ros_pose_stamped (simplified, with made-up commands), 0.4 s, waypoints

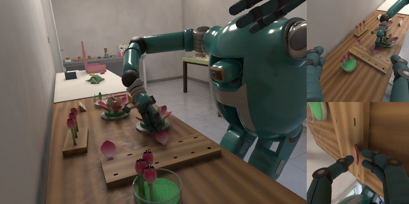R 441 -3 841, -13 71 -69, -4 -70 -71, 15, tips 0 -16 146, 12 16 147, -12 15 147. L 392 315 1175, 51 -70 -50, -84 -52 -13, 126, tips 0 75 145, 12 -74 147, -12 -74 147. Base. Camera 716 597 1159, -38 -87 -31, -91 42 -6
right_pose: {position: {x: 0.4410, y: -0.0032, z: 0.8411}, orientation: {x: -0.920, y: -0.007, z: 0.070, w: 0.385}}
right_gripper: {position: 0.0148}
right_thumb: {thumb_x: 0.0000, thumb_y: -0.0165, thumb_z: 0.1459}
right_index: {index_x: 0.0115, index_y: 0.0156, index_z: 0.1471}
right_middle: {middle_x: -0.0115, middle_y: 0.0152, middle_z: 0.1469}
left_pose: {position: {x: 0.3922, y: 0.3148, z: 1.1749}, orientation: {x: 0.740, y: -0.451, z: 0.461, w: 0.191}}
left_gripper: {position: 0.1261}
left_thumb: {thumb_x: 0.0000, thumb_y: 0.0752, thumb_z: 0.1454}
left_index: {index_x: 0.0115, index_y: -0.0741, index_z: 0.1465}
left_middle: {middle_x: -0.0115, middle_y: -0.0741, middle_z: 0.1465}
base: {forward: 0.0000, left: 0.0000, turn_left: 0.000}

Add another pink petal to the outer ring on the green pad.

right_pose: {position: {x: 0.4399, y: 0.0028, z: 0.8339}, orientation: {x: -0.920, y: -0.006, z: 0.069, w: 0.385}}
right_gripper: {position: 0.0144}
right_thumb: {thumb_x: 0.0000, thumb_y: -0.0157, thumb_z: 0.1459}
right_index: {index_x: 0.0115, index_y: 0.0163, index_z: 0.1470}
right_middle: {middle_x: -0.0115, middle_y: 0.0146, middle_z: 0.1469}
left_pose: {position: {x: 0.3920, y: 0.3147, z: 1.1751}, orientation: {x: 0.740, y: -0.451, z: 0.461, w: 0.190}}
base: {forward: 0.0000, left: -0.0001, turn_left: 0.000}
